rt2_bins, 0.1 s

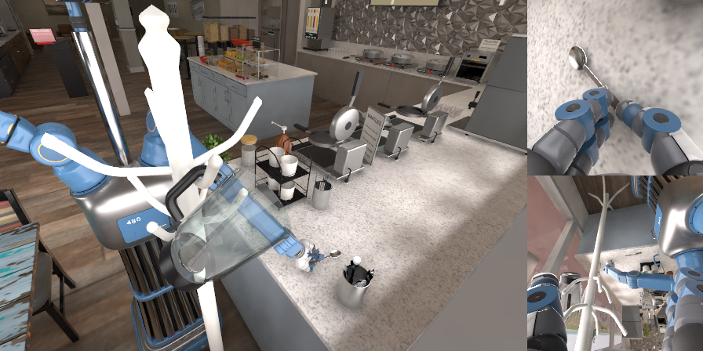R 360 -293 1567, 13 48 -87, -97 26 0, 115, tips 0 -72 116, 15 70 117, -15 70 117. L 594 489 942, 11 62 -77, 54 -69 -48, 1, tips 0 12 116, 15 -12 121, -15 -12 121. Camera 991 -26 1749, -68 47 -56, 56 83 2

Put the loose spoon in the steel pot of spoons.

0 128 128 128 128 128 128 0 128 128 128 128 128 128 128 128 128 128 128 125 129 129 127 255 128 126 126 128 129 127 128 129 127
